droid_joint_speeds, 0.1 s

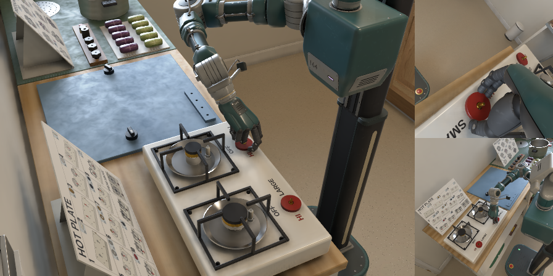R joints 77 44 -89 123 101 -58 -39, 338 11 950, -1 0 -100, -37 93 0, 46, tips 15 12 125, 24 73 126, 6 73 125, -10 42 57, -22 42 51. Torso joints 713. Base. Camera 826 826 1767, -32 -69 -65, -90 43 -2

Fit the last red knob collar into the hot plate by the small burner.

[0.00, 0.04, 0.02, 0.00, 0.03, -0.02, -0.04, 0.46, 0.000, -0.020, 0.000, 0.000, 0.034, 0.000, 0.000, 0.029, -0.001, 0.000, 0.000, 0.000, 0.000, 0.000, 0.000, 0.000, 0.000, 0.000, 0.00]
